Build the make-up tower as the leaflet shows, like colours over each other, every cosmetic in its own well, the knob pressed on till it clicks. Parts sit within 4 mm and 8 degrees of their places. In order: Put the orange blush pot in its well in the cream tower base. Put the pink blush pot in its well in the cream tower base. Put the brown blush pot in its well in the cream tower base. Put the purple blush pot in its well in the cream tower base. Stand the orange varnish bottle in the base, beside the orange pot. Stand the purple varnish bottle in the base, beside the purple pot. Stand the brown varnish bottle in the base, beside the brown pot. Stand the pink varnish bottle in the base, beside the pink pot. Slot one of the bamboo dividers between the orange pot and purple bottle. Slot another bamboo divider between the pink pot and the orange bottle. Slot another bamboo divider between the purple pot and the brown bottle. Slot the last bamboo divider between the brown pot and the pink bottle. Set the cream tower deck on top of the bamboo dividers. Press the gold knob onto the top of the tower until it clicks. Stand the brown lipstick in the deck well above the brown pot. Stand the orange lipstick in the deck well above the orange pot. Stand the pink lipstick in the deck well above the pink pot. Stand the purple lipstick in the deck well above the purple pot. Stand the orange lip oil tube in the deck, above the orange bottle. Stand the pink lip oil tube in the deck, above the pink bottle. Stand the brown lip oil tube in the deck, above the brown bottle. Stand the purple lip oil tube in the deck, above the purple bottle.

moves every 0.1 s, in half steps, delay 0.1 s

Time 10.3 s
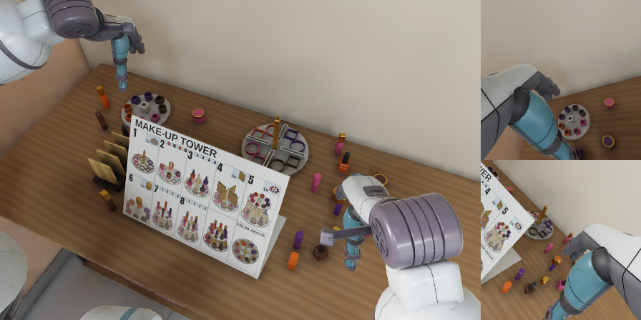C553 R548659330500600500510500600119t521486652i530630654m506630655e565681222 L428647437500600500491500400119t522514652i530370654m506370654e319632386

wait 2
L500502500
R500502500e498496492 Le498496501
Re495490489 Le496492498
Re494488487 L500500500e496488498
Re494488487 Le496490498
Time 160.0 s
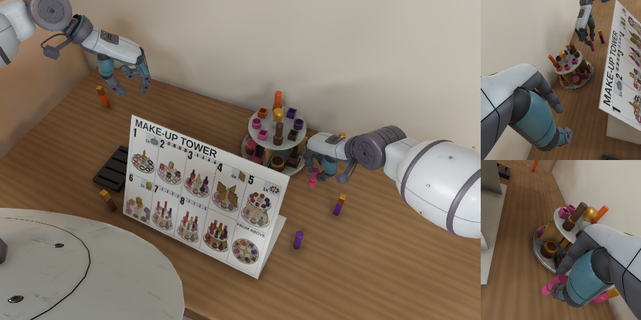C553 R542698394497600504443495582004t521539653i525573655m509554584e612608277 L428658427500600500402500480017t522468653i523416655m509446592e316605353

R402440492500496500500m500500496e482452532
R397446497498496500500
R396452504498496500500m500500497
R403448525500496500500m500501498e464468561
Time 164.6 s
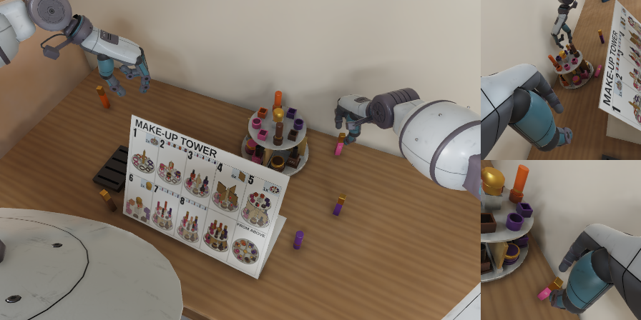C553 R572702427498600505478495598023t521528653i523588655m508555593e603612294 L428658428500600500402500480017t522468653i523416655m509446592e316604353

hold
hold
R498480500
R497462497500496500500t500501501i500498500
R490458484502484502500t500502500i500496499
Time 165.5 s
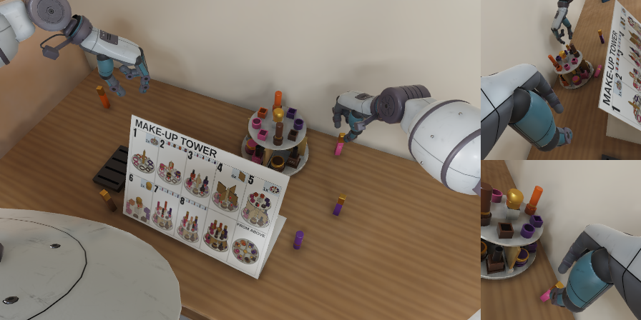C553 R568695420496600507456492590018t521531653i522585655m508554593e607616287 L428658428500600500402500480017t522468653i523416655m509446592e316604353

R474504463505460505500i500501500e510540478
R472506463505460505500e506536482
R470504465507460503500
R470506465507460503500
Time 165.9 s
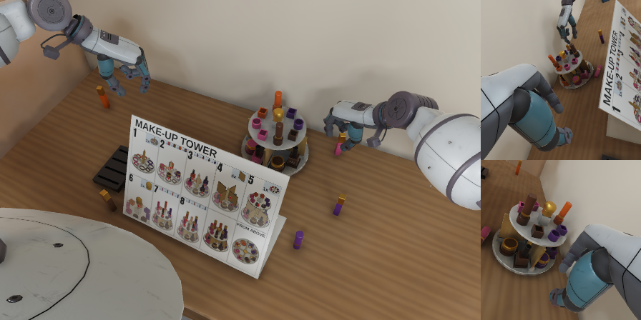C553 R563696414492599510436487576020t521530653i523586655m508554593e609623282 L428658428500600500402500480017t522468653i523416655m509446592e316605353

R471506467507460503500
R471508467505460503500
R469508470507460503500
R467508472507462503500e493522504
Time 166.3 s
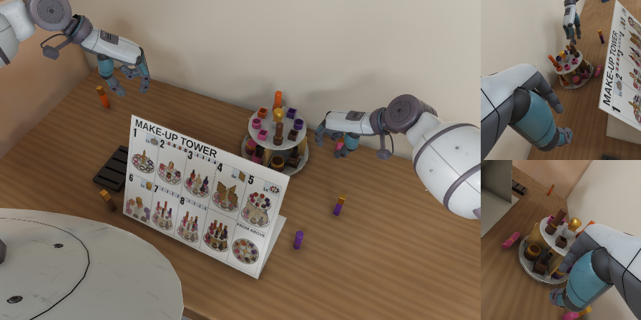C553 R556697406487598512416483551020t521530653i523586655m508554593e609630281 L428658428500600500402500480017t522468653i523416655m509446592e316604353

R466510473509462502500e492518510
R464508475509460502500
R464512475509460502500
R463508479508462500500
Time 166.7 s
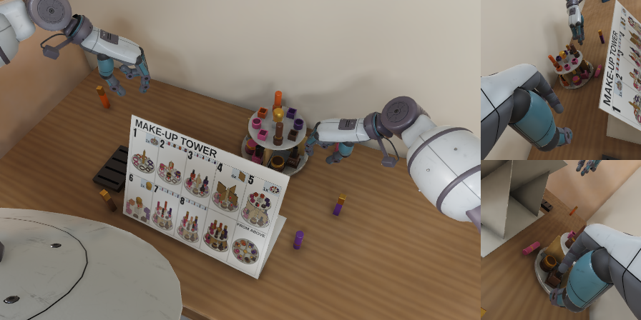C553 R549699401483598515406480529020t521530653i523586655m508554593e607635282 L428658428500600500402500480017t522468653i523416655m509446592e316604353

R461510482510462500500
R458512484510462500500e483514526
R456510487510462500500e482510528
R455510489510462500500e480510533
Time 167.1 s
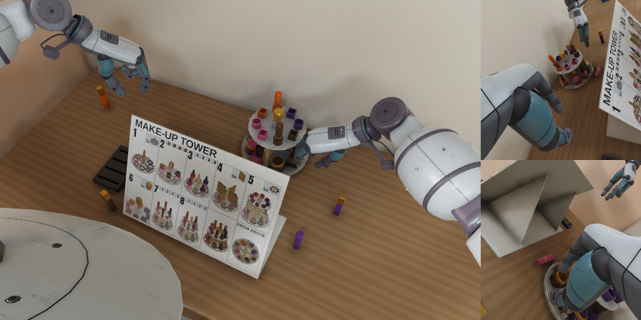C553 R540701398479596518402479498020t521530653i523586655m508554593e604638286 L428658428500600500402500480017t522468653i523416655m509446592e316604353

R453514492510462500500e476514534
R452516496512462498500e473514538
R451514500514462497500e471510539
R449516499512462498500e471512539
